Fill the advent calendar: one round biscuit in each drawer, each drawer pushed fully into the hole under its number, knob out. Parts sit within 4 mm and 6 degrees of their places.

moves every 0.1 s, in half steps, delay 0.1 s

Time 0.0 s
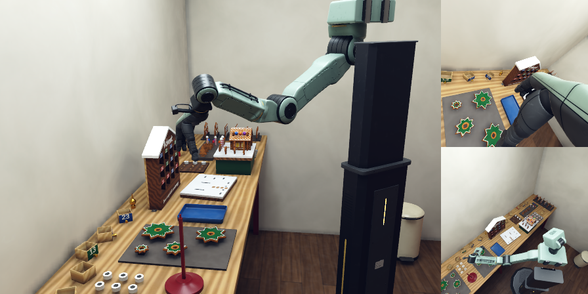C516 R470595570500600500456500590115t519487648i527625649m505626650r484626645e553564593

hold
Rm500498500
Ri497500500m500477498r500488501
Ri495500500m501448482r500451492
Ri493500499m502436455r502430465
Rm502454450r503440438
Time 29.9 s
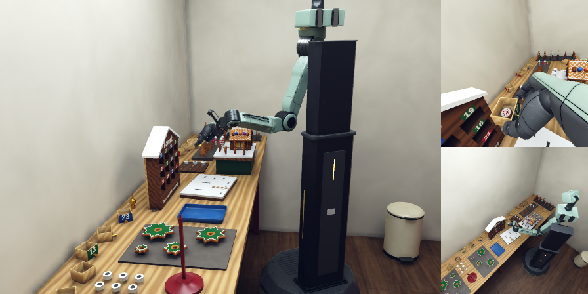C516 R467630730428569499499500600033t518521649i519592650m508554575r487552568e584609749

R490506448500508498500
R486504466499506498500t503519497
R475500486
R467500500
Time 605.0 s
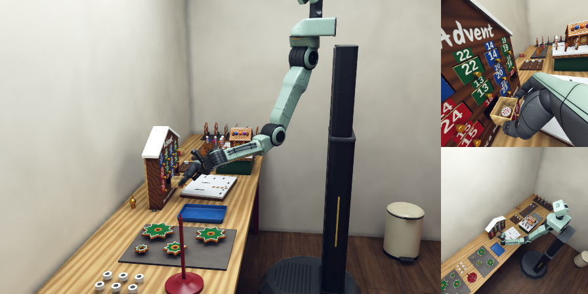C516 R450665684426568503505501600033t520520649i520592650m508554576r487551567e561615703

R491506502502500511500
R493502502
R495502503
R495506505
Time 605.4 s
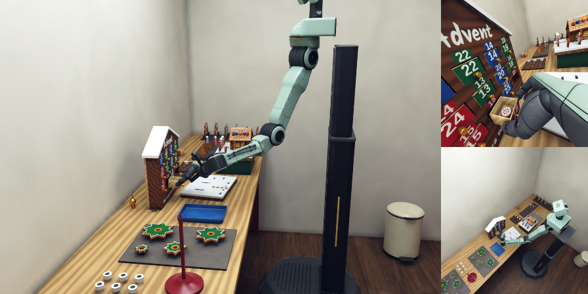C516 R447665685421562504506501600034t521520649i520591650m508555576r487552567e560615702

R493502504500500498500
R493498504499500494500
R489494503498502489500
R482490500499506487500
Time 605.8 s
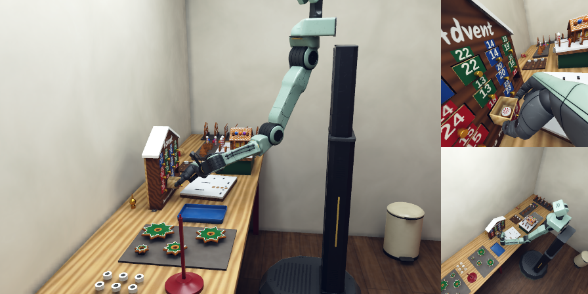C516 R446666686423564504506501600034t521520649i520591650m508555576r487552567e559614702

R476492498499510487500
R474494496498514489500
R474496496499514496500
R476496498500510498500
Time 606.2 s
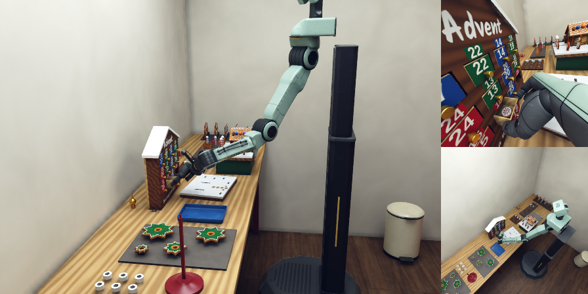C516 R442665686429570508513501599034t521520649i520591650m508555576r487552567e550607697

hold
hold
hold
hold
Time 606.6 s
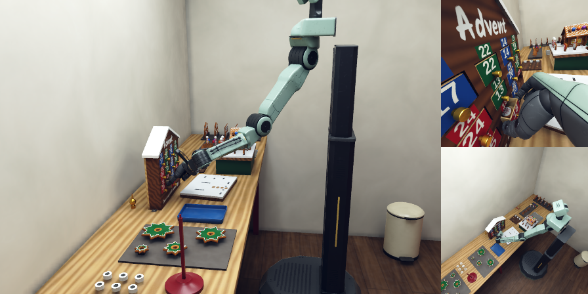C516 R438665686430570512517501598034t521520649i520591650m508555576r487552567e544601694

R498500500t500515498i501486498
Rt500505500i500495500
Rt500499500i501500500
Ri501500500
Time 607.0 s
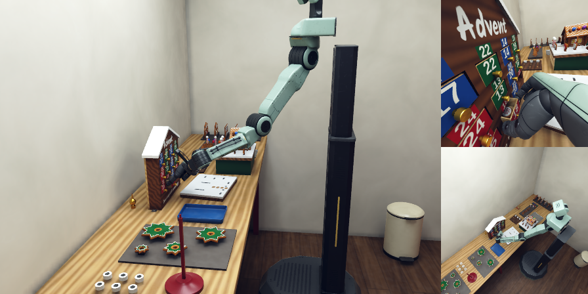C516 R438665686430571512517501599034t521520649i519592650m508555576r487552567e544601694

Rt500499500i500501500
hold
R500500500500502500500t501498500i500503500
Rt500495500i500506500m500499504r500499503
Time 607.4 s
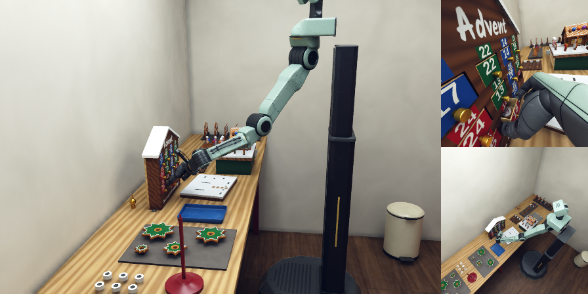C516 R438665686430570512517501599038t520517649i520593650m508555576r487552567e544601694

Ri500505500m500498508r500499506
R502500500t499498500i500502500m500498509r500499506
Rm500499508r500499507
R511500498m500500506r500499506
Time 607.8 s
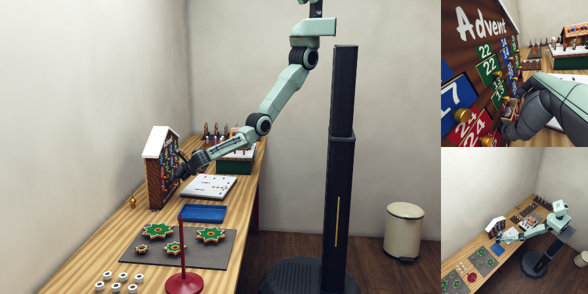C516 R438665686430570512518501598043t520513649i520599650m508552583r487551573e543600694

R520500495498498501500r500498505
R524498494494492501500m500500502
R524492494491488502500
R522490493491486502500m500500501
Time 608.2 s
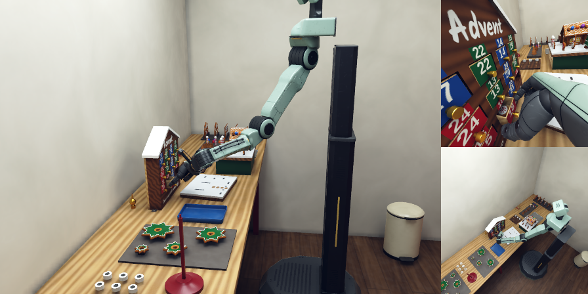C516 R442664684430571509515503599043t520514649i520598650m508552589r487548579e549606696

R513494482494492501500
R499498471498498501500
R487502470
R479502476
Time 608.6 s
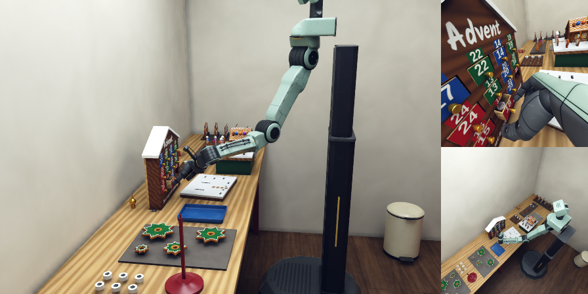C516 R445663680429570501509508599042t520514649i520598650m508552590r487548579e554610699

R478500490
R477498501
R477498503
R477498501
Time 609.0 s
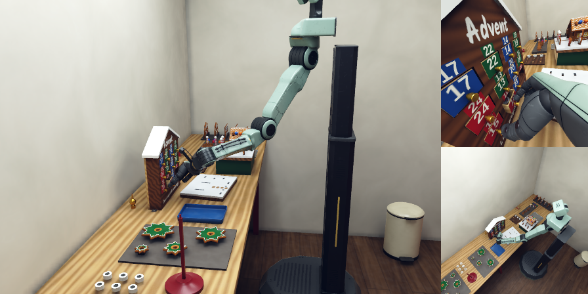C516 R440663677429570501509508599042t520514649i520598650m508552590r487548579e548605695

R481500502
R487500501
R493498502
hold
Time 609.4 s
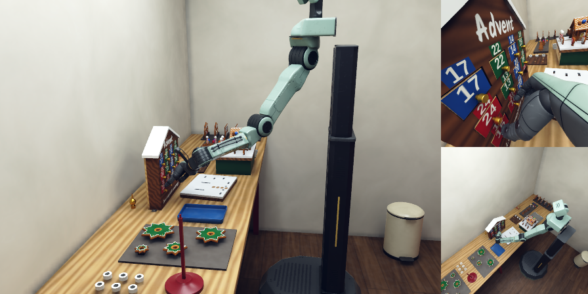C516 R436663677429570501509508599043t520514649i519598650m508552590r487548579e545601693

Ri501500500
hold
R496500499
R506500499i502501500
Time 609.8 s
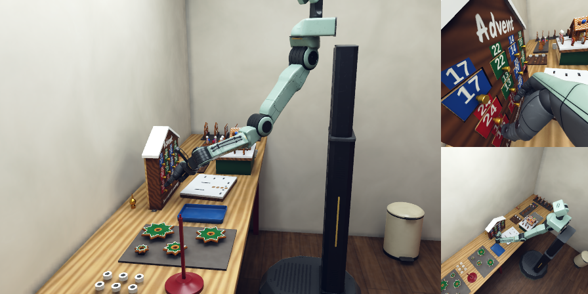C516 R436663677429570501510508599042t520514649i518598650m508552590r487548579e545601693

R519500498i502500500
R534502496
R544498490500498500500t500502500i500498500
R542488479500492498500t499505500i499495500
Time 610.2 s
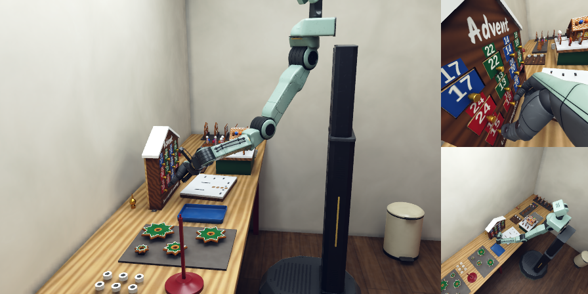C516 R441663677429570501509508599042t520514649i520598650m508552590r487548579e549605695

R536478472501484496500t499508500i499492500
R537468460499476494500t500510500i500490500
R541458450500470492500t500511500i500489500
R542450445502466490500t500510500i501489500
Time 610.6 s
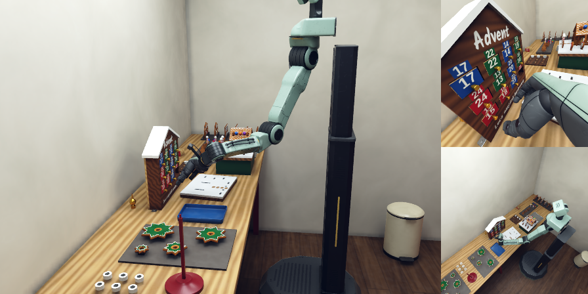C516 R450657668432573491495508600029t519523649i520589650m508552590r487548579e558612698

R541450442504466491500t500510500i501489500
R540452440504466493500t500505500i500495500
R537452441504466491500t500504500i500496500
R537450441504466491500t500502499
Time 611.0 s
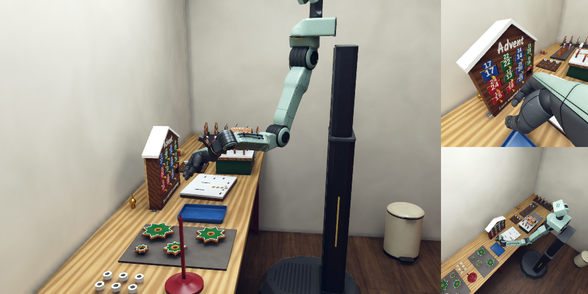C516 R460646654442578476469506595013t519533649i520578650m508552590r487548579e566616699

R537452441504466493500t501508498i501492498m500500498r500500499
R537452441504464493500t500502500i500499500m499500500r500500501
R537450441504464491500t500504499i500495499m500500499r500500499
R538450439506466491500t499498501i499503501m500500501r500500501
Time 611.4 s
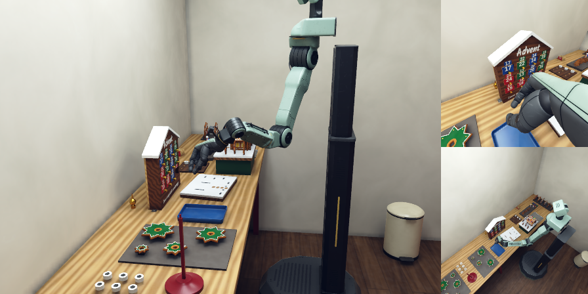C516 R469635641456583465445506583007t520538648i521574650m508552589r487548579e569617698

R538452439508466494500
R540452440508466494500t500498501
R540450440506466493500i500501500
R540450440506464493500
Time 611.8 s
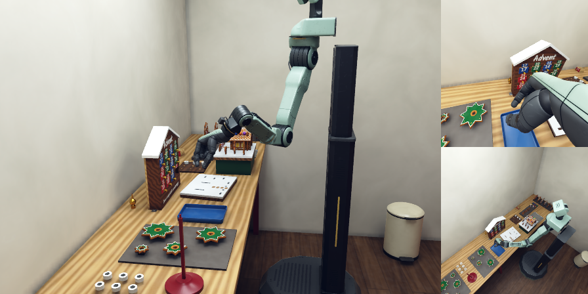C516 R479624627470587460425505566009t519536649i521576650m508552589r487548580e569615693

R538450439507464496500
R538452437509466496500
R538450437509466496500
R540452438509466496500
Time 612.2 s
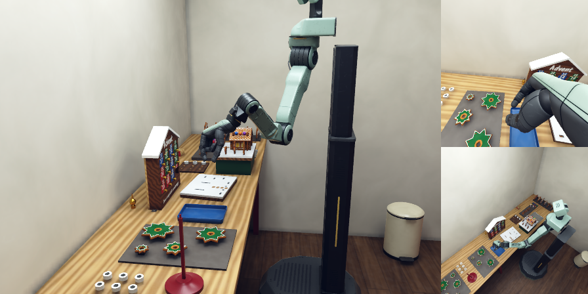C516 R488613613484590460410504544009t519536649i521575650m508552590r487548580e568610686

R542450438509466498500
R542450438509464498500
R540450438509464498500
R540450436509466498500
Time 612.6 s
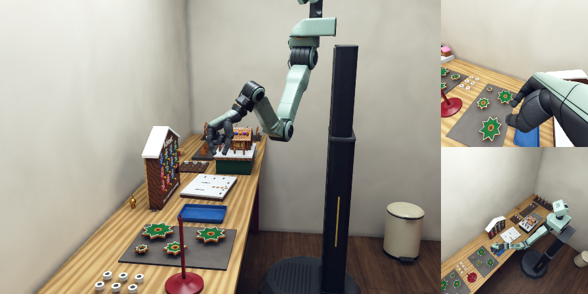C516 R498603599496593465402503519009t519536649i521575650m508552590r487548580e566604677

R540452436509466498500
R542452436508466500500
R541452440508466502500
R536458447506470501500
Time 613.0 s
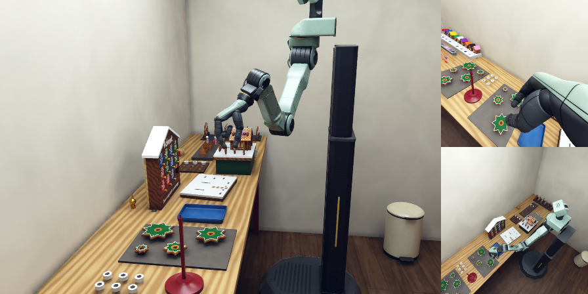C516 R508592585505596472400503492009t519536649i521575650m508552590r487548580e566594666

R527466459506478501500
R522474468504484501500
R516480477502488500500
R509490488500492500500
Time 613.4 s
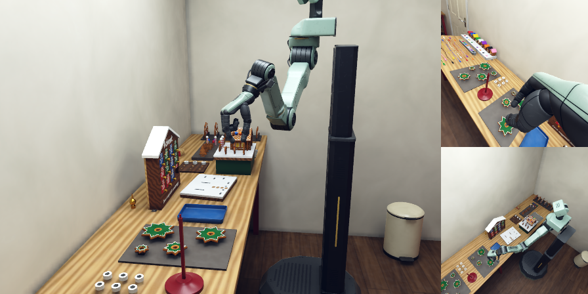C516 R514585576508597478403502476009t519536649i521575650m508552590r487548580e566587659

hold
hold
hold
hold
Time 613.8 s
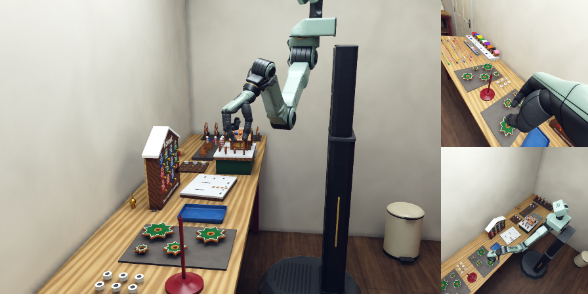C516 R515584575508597478403502474009t519536649i521575650m508552590r487548580e566585658

hold
B500500498
B500500493
B500500487
B500500482
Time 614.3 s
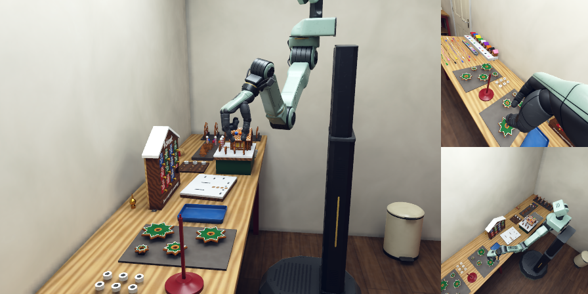C516 R513584576508597477403502476009t519536649i521575650m508552590r487548580e565586659

B500500477
R498500501 B500500472
B500500468
B500500464
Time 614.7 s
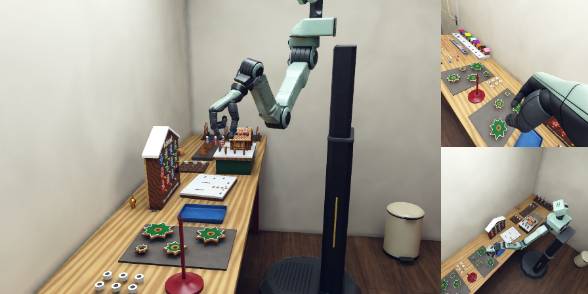C516 R501584585506597477401502483009t519536649i521575650m508552590r487548580e560586663

R500498502 B500500460
B500500455
B500500451
R500500502 B500500448
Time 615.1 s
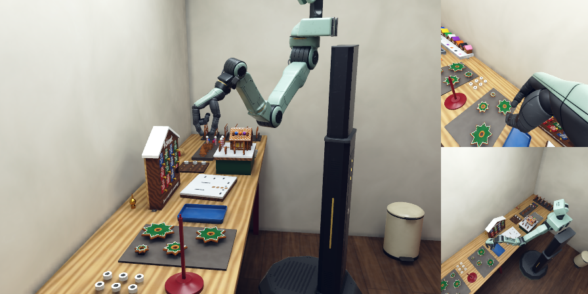C516 R483584602503597476400502496009t519536649i521575650m508552590r487548580e553586671

B500500445
R500500502 B500500442
B500500440
B500500438
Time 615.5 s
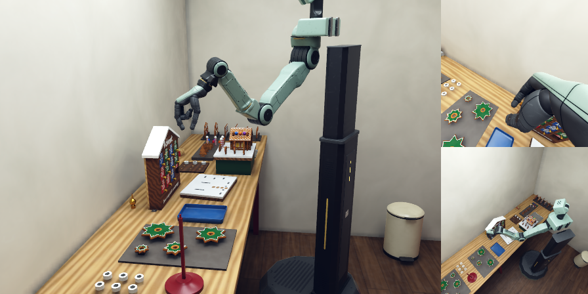C516 R463584629499597476401502514009t519536649i521575650m508552590r487548580e544586684

B500500435
B500500434
B500500433
R501498502 B500500432
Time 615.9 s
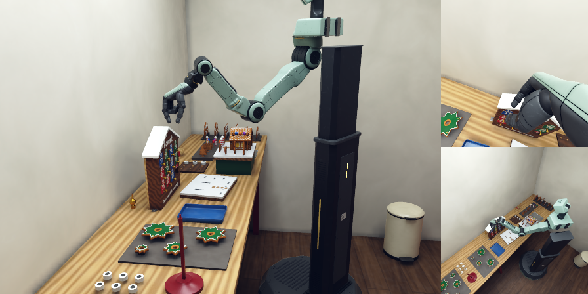C516 R446584663494597477406502533009t519536649i521575650m508552590r487548580e536586700

B500500431
B500500431
B500500432
R500500500 B500500433
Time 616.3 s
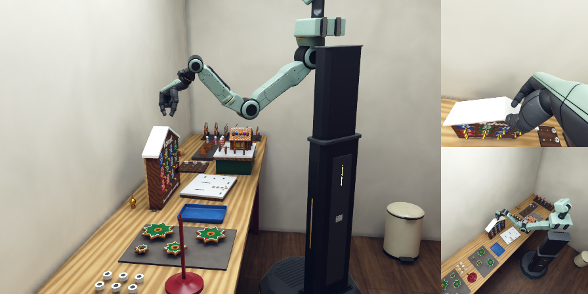C516 R436584703489597478415502553009t519536649i521575650m508552590r487548580e532586719

B500500434
B500500435
B500500437
B500500439
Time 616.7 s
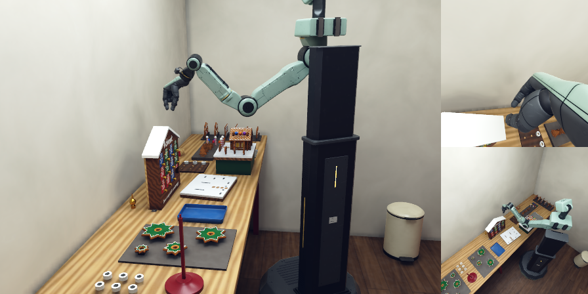C516 R434584741485597481428502569009t519536649i521575650m508552590r487548580e532586738

B500500442
B500500445
R500500498 B500500448
B500500451
